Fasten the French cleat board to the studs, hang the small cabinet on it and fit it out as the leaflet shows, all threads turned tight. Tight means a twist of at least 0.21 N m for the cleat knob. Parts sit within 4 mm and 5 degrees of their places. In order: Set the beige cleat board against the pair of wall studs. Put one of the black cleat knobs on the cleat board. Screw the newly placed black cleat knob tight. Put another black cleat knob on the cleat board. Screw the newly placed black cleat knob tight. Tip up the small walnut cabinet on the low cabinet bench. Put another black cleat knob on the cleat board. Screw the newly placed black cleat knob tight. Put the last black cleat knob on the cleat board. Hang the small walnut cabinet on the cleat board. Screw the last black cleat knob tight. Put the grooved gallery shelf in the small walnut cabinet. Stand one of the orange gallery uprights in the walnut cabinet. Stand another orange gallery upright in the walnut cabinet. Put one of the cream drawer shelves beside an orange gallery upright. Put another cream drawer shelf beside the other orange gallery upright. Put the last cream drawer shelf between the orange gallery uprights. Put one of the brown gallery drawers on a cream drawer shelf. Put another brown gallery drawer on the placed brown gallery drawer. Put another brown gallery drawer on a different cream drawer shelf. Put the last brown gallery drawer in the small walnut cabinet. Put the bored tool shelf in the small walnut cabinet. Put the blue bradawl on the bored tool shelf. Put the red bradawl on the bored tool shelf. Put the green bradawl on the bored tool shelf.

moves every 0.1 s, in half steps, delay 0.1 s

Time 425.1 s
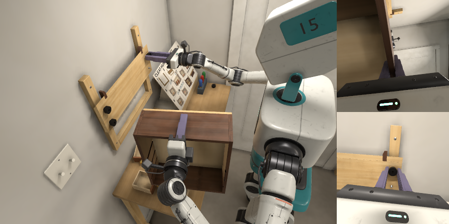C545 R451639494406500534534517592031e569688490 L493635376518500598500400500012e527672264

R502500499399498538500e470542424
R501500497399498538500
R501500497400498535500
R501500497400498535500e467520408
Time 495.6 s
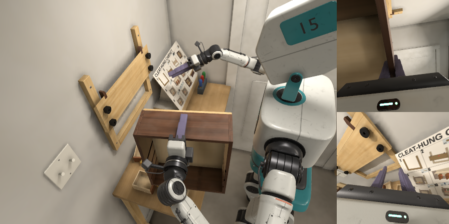C545 R478674494409540491522566572044e606682509 L493635376518500598500400500012e527673264

R543520502538462493500
R549520503540464497500
R550520505540464501500
R551518507540466504500
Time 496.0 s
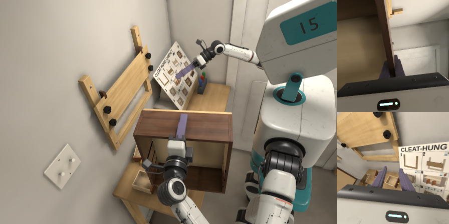C545 R486678494414548480505545589044e613676512 L493635376518500598500400501012e527673264

R549516508541468506500
R545512505537472508500
R538510505533476508500
R526508505523484507500
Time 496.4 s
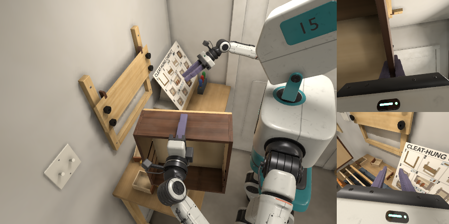C545 R498682496419552475478513597044e623673512 L493635376518501598500400501012e527673264

R516504504514490503500
R508502502507494500500
hold
hold
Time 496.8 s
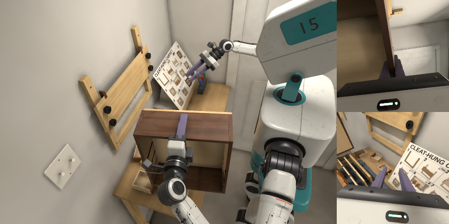C545 R501683497419553474469500595044e628670512 L493635376518500598500400500012e527673264

hold
hold
Le498510504
Le488534519
Le483550529
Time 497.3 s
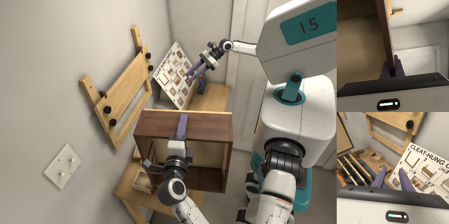C545 R501683497419553474469500595044e627671512 L493635376518501598500400501012e527673264

Le480560540
Le478566548
Le475564555
Le474562561
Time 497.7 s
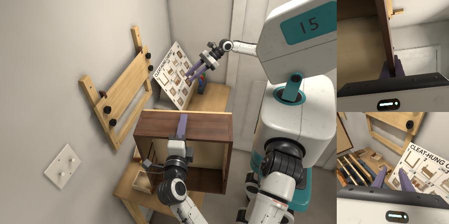C545 R501683497419553474469500595044e628670512 L493635376517502598500400502012e523684272

Le473560568
Le475556574
Le480540559
hold
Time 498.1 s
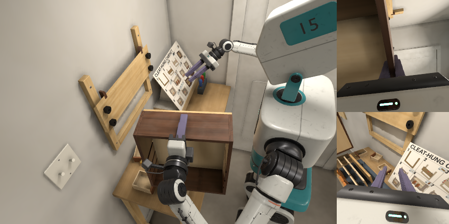C545 R501683497419553474469500595044e627671512 L493635376518502598499400502012e517695285

hold
hold
hold
L496494509503498501500
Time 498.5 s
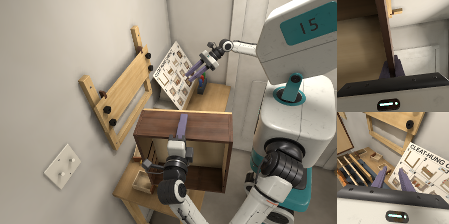C545 R501683497419553474469500595044e627671512 L493635376518500598500400500012e516698288

L491494520503494501500
L481494535503488501500
L471494548502482499500
L462492556502476499500
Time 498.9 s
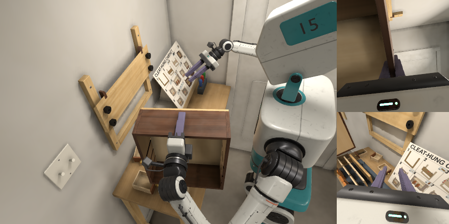C545 R501683497419553474469500595044e627671512 L491635380513500599500400500012e516698289

L456490559501470502500e486484499
L458484554501466502500e484476493
L460480545500464500500e479466489
L463478539500464500500e473460493
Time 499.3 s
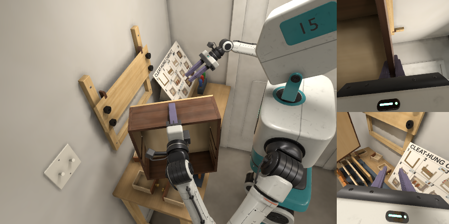C545 R501683497419553474469500595044e627671512 L481635393489499599499400499012e514695288

L464474533499464503500e463462508
L468470531500466504500e454472532
L469470533499466503500e446480558
L470466535501466502500e442484582
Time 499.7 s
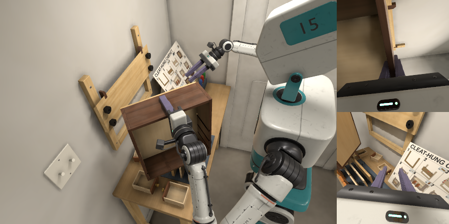C545 R501683497419553474469500595044e627671512 L472633401460501592499400500012e507689290

L470460535504466502500
L471458537505466504500
L470458539502466503500
L470456544501468502500
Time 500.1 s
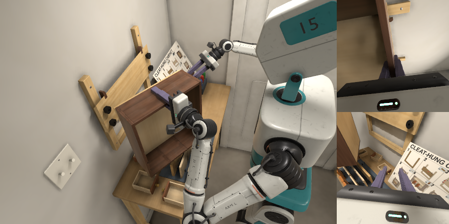C545 R501683497419553474469500595044e628670512 L465628408437501578499400500012e495685312

L472452547501468502500
L476448552504470502500
L476446557502472503500
L479446562501476502500
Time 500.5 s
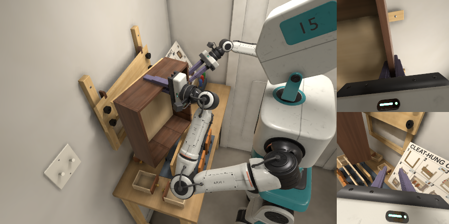C545 R501683497419553474469500595044e627670512 L458621418418501557499400500012e489674338

L482446563501480502500e506438579
L485446560501486502500
L484448554502490503500
L485456544499494503500
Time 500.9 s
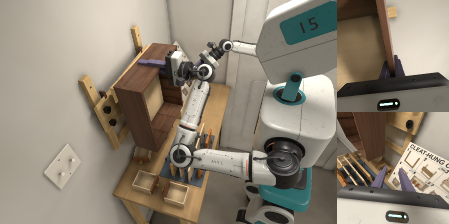C545 R501684497419553474469500595044e627670512 L452611433408501538499400499012e490661357

L486462532502496503500
L490470515
L496478505
hold
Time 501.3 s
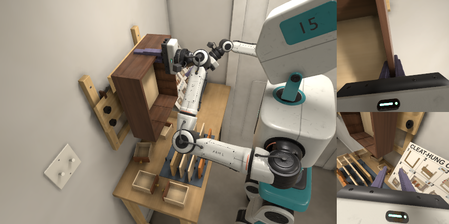C545 R501684497419553474469500595044e628670512 L449605441406500534500400499012e493655365

L502486496499500503500
hold
hold
hold
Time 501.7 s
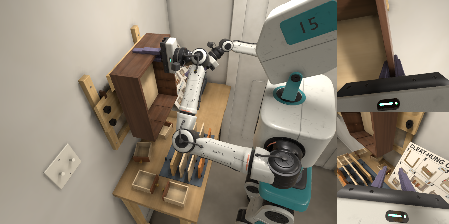C545 R501683497419553474469500595044e628670512 L448605441406501534499400500012e493654365

hold
L503490498500500504500
L505488497
hold
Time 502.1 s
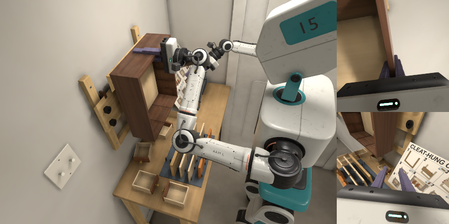C545 R501684497419553474469500595044e628670512 L448605441406500535500400500012e493655365

hold
hold
L496490500
L486490504
